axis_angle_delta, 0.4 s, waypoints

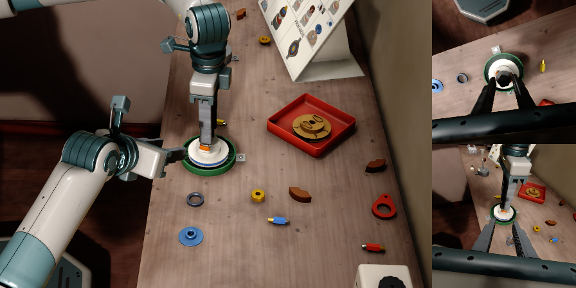R 524 -215 145, 47 67 -57, 82 -57 0, 40. L 612 -89 79, 0 0 -100, 30 95 0, 39. Base. Camera 513 -1127 951, 8 75 -66, 99 -11 0

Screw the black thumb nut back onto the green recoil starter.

right position: 0.0 0.0 0.0
left position: 0.0 0.0 0.0; rotation: 0.00 0.00 1.00 61.5
base: 0.0 0.0 0.0
